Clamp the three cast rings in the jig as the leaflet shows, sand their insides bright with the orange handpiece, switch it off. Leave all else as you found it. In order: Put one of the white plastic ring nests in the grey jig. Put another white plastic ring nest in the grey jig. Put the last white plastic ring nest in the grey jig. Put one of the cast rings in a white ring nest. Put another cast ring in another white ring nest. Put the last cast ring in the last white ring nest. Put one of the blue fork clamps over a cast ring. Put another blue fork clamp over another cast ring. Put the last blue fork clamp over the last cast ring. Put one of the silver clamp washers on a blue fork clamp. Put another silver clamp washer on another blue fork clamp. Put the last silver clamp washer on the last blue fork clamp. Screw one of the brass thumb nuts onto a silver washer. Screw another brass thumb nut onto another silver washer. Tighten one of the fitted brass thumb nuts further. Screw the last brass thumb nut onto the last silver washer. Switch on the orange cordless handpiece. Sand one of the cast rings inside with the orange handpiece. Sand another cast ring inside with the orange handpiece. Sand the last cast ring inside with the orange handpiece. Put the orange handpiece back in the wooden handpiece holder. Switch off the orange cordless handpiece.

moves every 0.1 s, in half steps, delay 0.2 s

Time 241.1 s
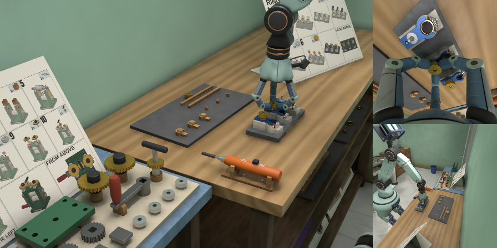C528 R554633528500600500478500402021t500482631i516509632m484511632e606504506

R500500502498610502500i492496495
R500500502498610500500
R500500502498610500500
R500500502500610500500
R502500502500610500500
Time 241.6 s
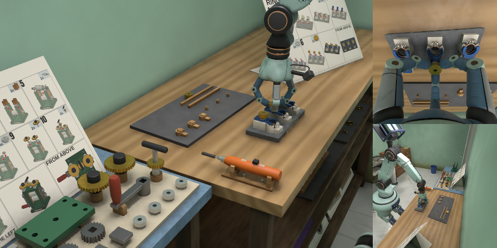C528 R554633528499600500409499458021t500482631i516509632m485510632e606504506

R502500502498608502500
R502500502498608502500
R502500502498612502500
R500500502498610500500
R502500502498610500500
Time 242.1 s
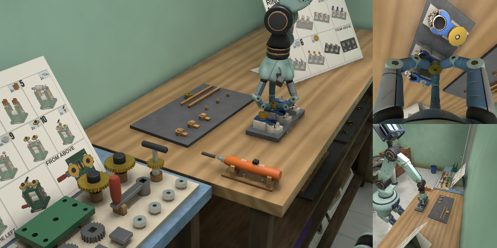C528 R554633528499600501423499564020t500482631i517509632m485510631e606504506

R502500502498610502500
R502500502500610502500
R502500502498610500500
R500500502498608500500
R500500502500610502500
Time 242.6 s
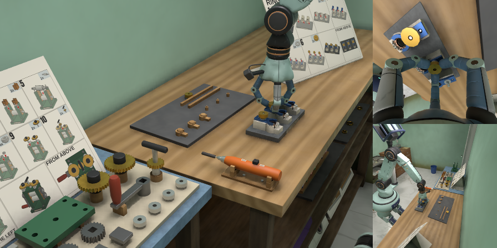C528 R554633528499600501515499599020t500481632i517508632m485509631e606504506

R502500500500612502500
R502500502498608502500
R500500502498608500500t500504498i493498497m505497498
R500500502498610500500t500502499i498500499m502499499
R500500502498602500500t500499500i501500500m500501500
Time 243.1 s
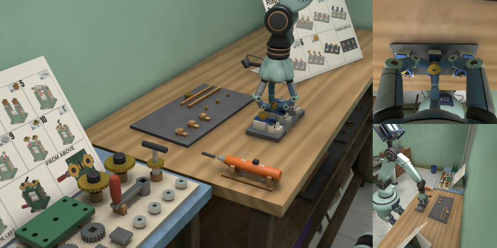C528 R554633528499600500592501539020t500481632i516508632m485509631e606504506

R500500500500564500500t500497500i503501500m499501499
R500500500500522500500
hold
Rt500501500
R500500500500498500500t500501500
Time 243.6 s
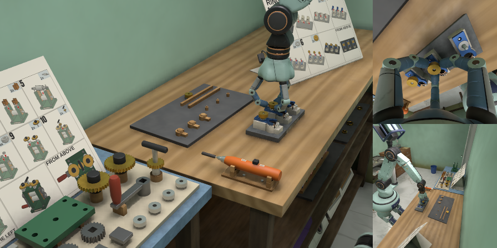C528 R554633528500600500598500481026t500478632i518509632m483511632e606504506

R500500500500488500500
R500502498500472500500
R500502498502440500500
R500500500502410500500
R500500500500394500500
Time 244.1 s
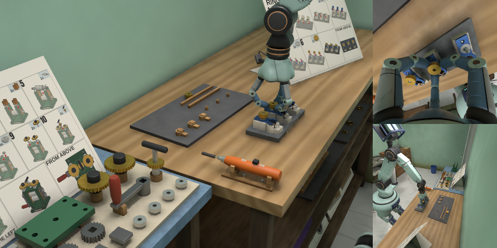C528 R554634528500600500600500491026t500479632i518509632m483510631e606504506

R500500500500392500500
R500500500502392500500m499500500
R500500500502392498500t500499500i501501500m499500501
R500500500502392498500
R500500500500392500500i500501500
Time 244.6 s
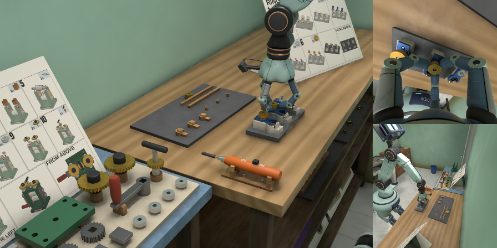C528 R554634528499600500565500576026t500479632i519509632m483510631e606504506

R500500500500392500500m499501500
R500500500502392500500
R500500500502390498500t500500501i500501501
R500500500502390498500
R500500500500392500500
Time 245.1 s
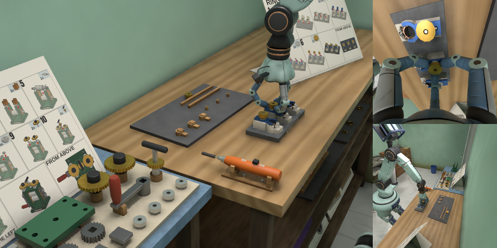C528 R554634528499600501461499592028t500478632i519511632m481511632e606504506

R500500500500392500500m500500501
R500500502502392498500
R500500500502392498500
R500500500502392500500
R500500500502392500500
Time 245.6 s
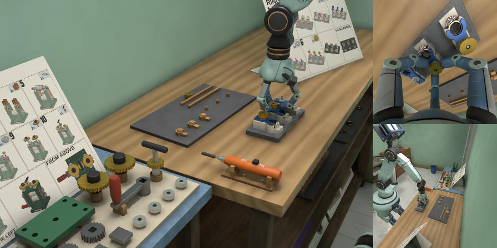C528 R554634528500600500401500514029t500478633i519511633m481511633e606504506

R500500500502390498500
R500500500502392498500
R500500500500392500500
R500500500500392500500
R500500500502390498500
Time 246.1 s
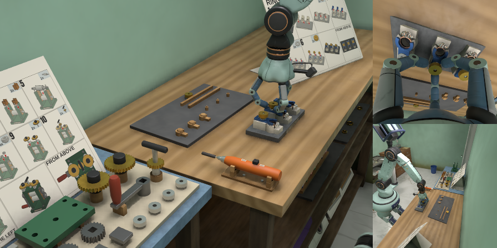C528 R554634528499600501436500423029t500478633i519511633m481511633e606504506

R500500500502390498500
R500500500502392500500
R500500500502392500500t500505500i495497500m505497500
R500500500502394500500
R500500500500398498500t500505500i495497500m505497500
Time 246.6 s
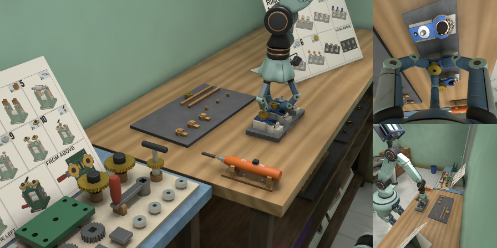C528 R554634528499600500532501405028t500478633i519511633m481511633e606504506

R502500500500436498500t500500499i499499499m502499499
R502502500500478500500t500503497i495497496m506497496
Rt500506495i491494493m510495492
R500500500t500508495i490494493m512495492
R500498500500508500500
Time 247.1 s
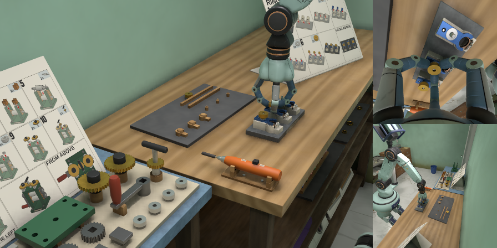C528 R554634528500600500579500439021t500481633i515509632m483508633e606504506

R500498500500546500500
R500498500500586502500t500505497i494496496m508497495
R500498500500606502500i493496496m508495495
R500498500498610500500t500506497i492496495m509494495
R500498502498612500500t500507496i490495494m510494494
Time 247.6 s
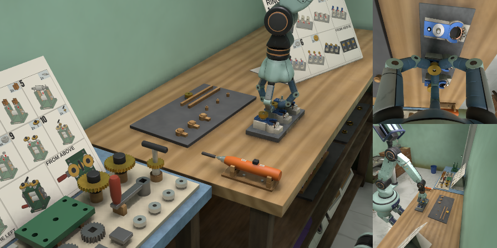C528 R554634528499600501546501411020t500481632i515508632m484509632e606504506

R502498502498610502500i490495493m511494493
R502498500498610502500m511493492
R502500500498610500500
R502498502498610500500
R502498502500610500500
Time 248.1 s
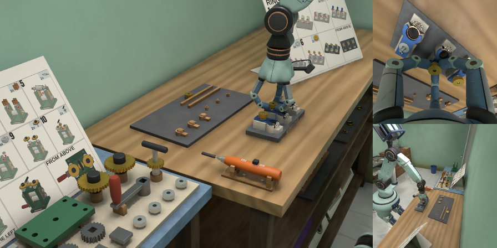C528 R554634528499600500446500416020t500482632i515508632m484510633e606504506

R502498502500612500500
R502498500498612502500
R502498500498612502500
R502498502498610502500
R502498502498610500500
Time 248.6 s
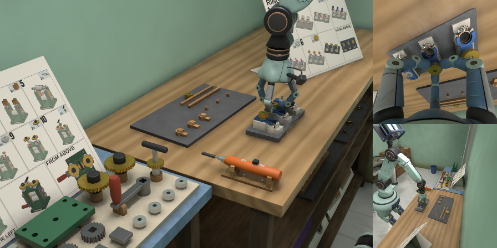C528 R554634528499600500400499503020t500482632i516509632m485510632e606504506

R502498500498610500500
R502498500498610502500i488495493m509492493
R502498500500610502500
R502498500500610500500
R502498500498610500500
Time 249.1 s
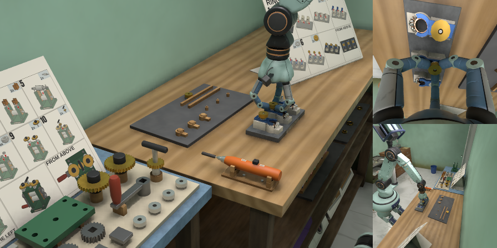C528 R554634528499600500452499588020t500482632i516509632m485509632e605504506

R502498500498612502500
R502498500500612502500
R502498500500610502500
R502498500498612502500
R502498500498610500500
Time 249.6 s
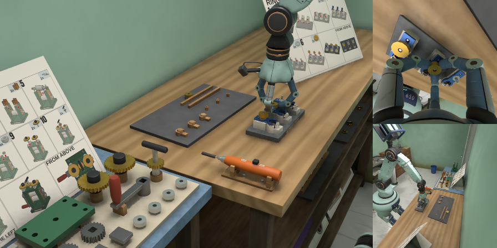C528 R554634528500600501542500591020t500482632i515509632m485509632e605504506

R502498500498612500500t500505497i491496495m507495495
R502498500500610502500t500502499i497499499m503498499
R502498500500604502500t500499500i501501500m499501500
R500498500498564500500t500497500i503502500m498502500
Rm498502499
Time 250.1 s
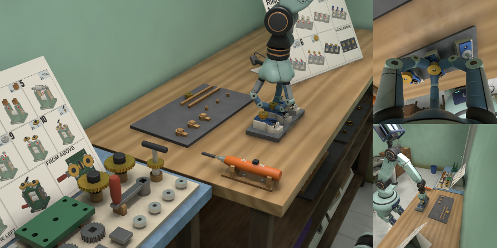C528 R554634528499600501600501500021t500480633i516508633m484508633e606504506

R500500500500504500500
hold
Ri501501500m499500500
R500500500500492500500
R500500500502452500500m499500500
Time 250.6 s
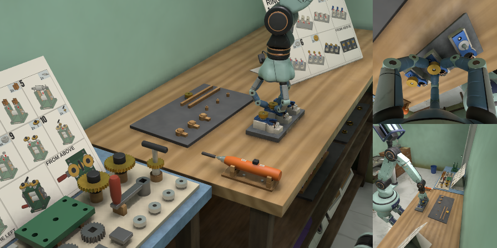C528 R554634528499600500598501480027t500478632i518510632m482511632e606504506

R500500500502412500500
R500500500502394498500
R500500500500390498500
R500500500500390500500
R500500500502388500500
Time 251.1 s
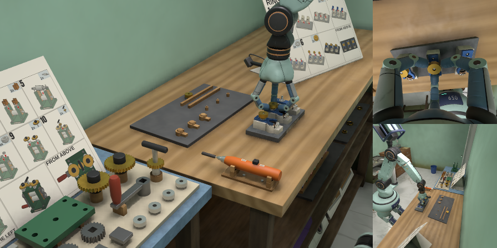C528 R554634528500600501590500543028t500478632i519511633m481511632e606504506

R500500500502390500500
R500500500500388498500
R500500500500390498500
R500500500502390500500
R500500500502390500500
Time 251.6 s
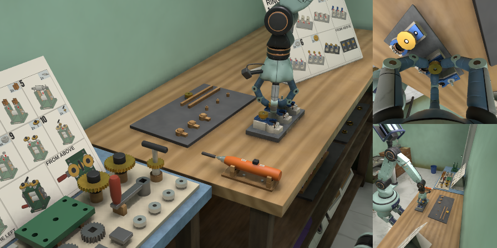C528 R554634528500600500507500600028t500478632i519511633m481511632e606504506

R500500500502390498500
R500500500500390498500
R500500500500390500500
R500500500502390500500
R500500500502388500500
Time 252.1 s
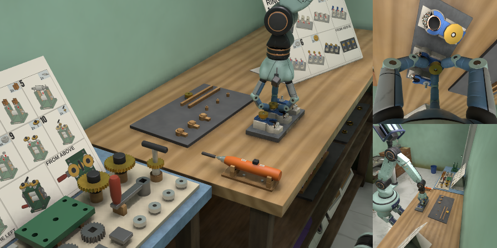C528 R554634528500600500418500557028t500478632i519511633m481511632e606504506

R500500500502388498500
R500500500502390498500
R500500500502388498500
R500500500502390500500
R500500500500390500500
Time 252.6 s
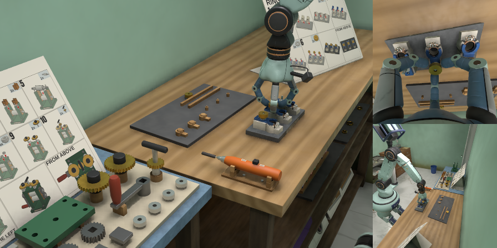C528 R554634528499600500405500468028t500478632i519511633m481511632e606504506

R500500500500388498500
R500500500502388498500
R500500500502390500500
R500500500502390500500
R500500500502390500500t500505500i496497500m504498500
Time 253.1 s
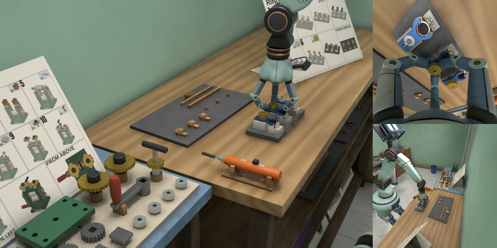C528 R554634528500600500491500400028t500478632i519511633m480511632e606504506

R500500500502390500500
R500500500502398498500t500505500i496498500m504498500
R500500500500434498500t500499500i499500500m501500500
R500500500500476500500t500502498i496498497m505498497
Rt500506496i492495494m509496494
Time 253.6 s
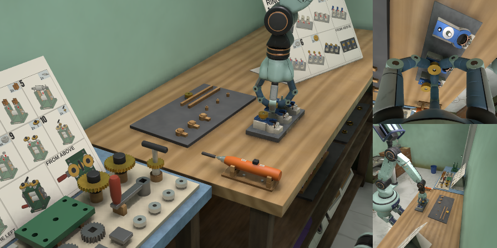C528 R554634528500600501577501436022t500481633i516509633m482509633e606504506

Rt500508495i489493492m512494492
R500500500500508500500i490494493m511495493
R500498500500546500500t500506497i492496495m509496495
R500498500498588500500t500504497i494497496m507497496
R500498500498608502500t500505497i493497496m507495496
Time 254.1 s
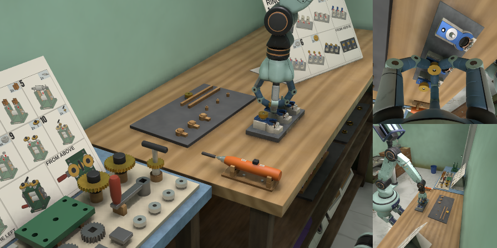C528 R554634528500600500576501435020t500481632i515508632m484509632e606504506

R500498500500610502500t500506497i492496495m508494495
R502498500498610500500t500506496i490496494m509493494
R502500500498610500500t500507496i490495494
R500500502498612500500
R500498502498612502500
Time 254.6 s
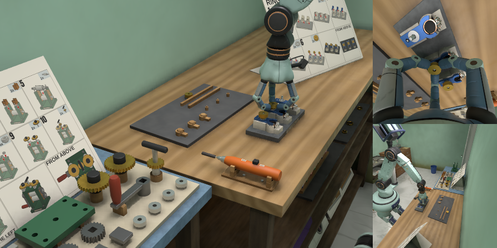C528 R554634528500600500486500401020t500482632i515508632m484509632e606504506

R500498502500610502500
R502498502498612500500
R502498500498610500500
R502498502498610500500
R502498502498610502500
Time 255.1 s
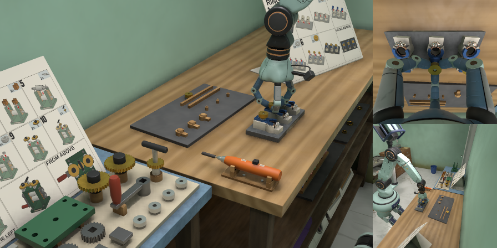C528 R554634528499600500407500463020t500482632i515508632m484510632e606504506

R502498502498612502500
R502498502498610500500
R502498502498612500500t500505497i489495493m508492493
R502498500500612500500
R502498500500610502500
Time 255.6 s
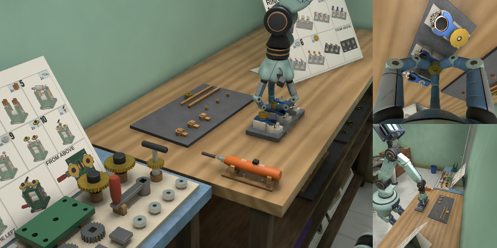C528 R554634528500600500421500561020t500482632i516508632m485510632e606504506

R502498500498610502500
R502498500498610502500
R502498500498610500500
R502498500498612500500
R502498500500612500500
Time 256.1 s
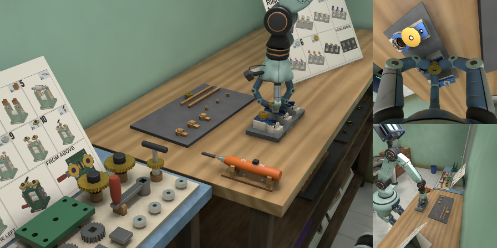C528 R554634528499600500512500599020t500482632i516508632m484509632e606504506

R502498500500610502500
R502498500498610502500
R502498500498612502500t500505497i492497495m506495496
R502498500500612500500t500502499i497499499m502498499
R500498498500604500500t500499500i501501500m499501500
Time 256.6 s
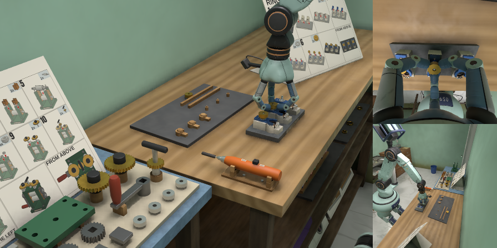C528 R554634528499600500592501540020t500481632i515508632m484508632e606504506

R500498498498566500500t500497500i503502500m498502500
R500498500500522500500
hold
Ri502501500
R500502500500492500500i501501500m499501500
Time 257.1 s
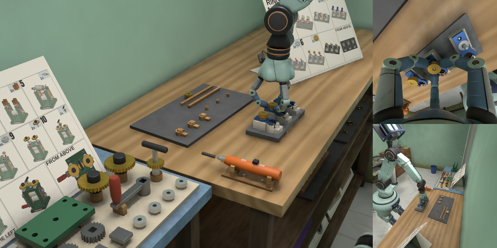C528 R554633528500600501598500480026t500478633i518509632m482510632e606504506

R500502500500454500500i501501500
R500500500500412500500
R500500500500392500500
R500500500502390500500
R500500500502388498500
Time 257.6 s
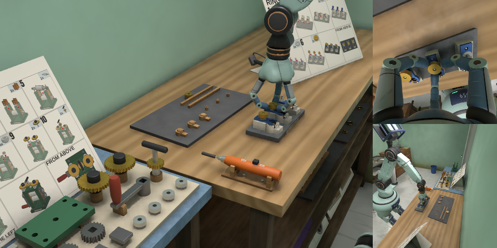C528 R554634528499600500597501524028t500477632i519511632m481511632e606504506

R500500500502390498500
R500500500500390500500
R500500500500388500500
R500500500502390500500
R500500500502390500500
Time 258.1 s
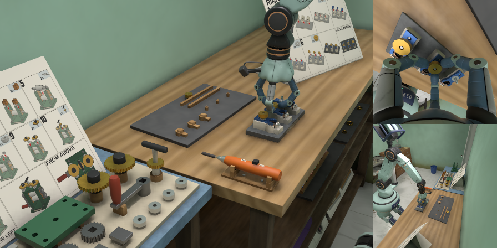C528 R554634528499600500528500596029t500477632i519511632m481511632e606504506

R500500500502390498500
R500500500502390498500
R500500500500390498500
R500500500500388498500
R500500500502390500500
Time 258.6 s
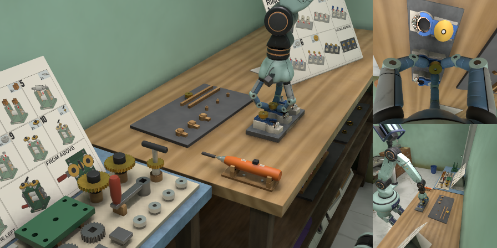C528 R554634528499600501439499579029t500477632i519511632m481511632e606504506

R500500500502390500500
R500500500502390500500
R500500500502388498500
R500500500502388498500
R500500500500390498500
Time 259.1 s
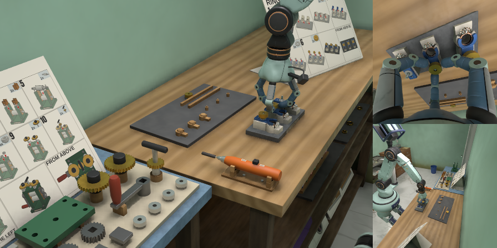C528 R554634528499600501403499477029t500477632i519511632m481511632e606504506

R500500500500390498500
R500500500502390500500
R500500500502390500500
R500500500502388500500
R500500500502390500500
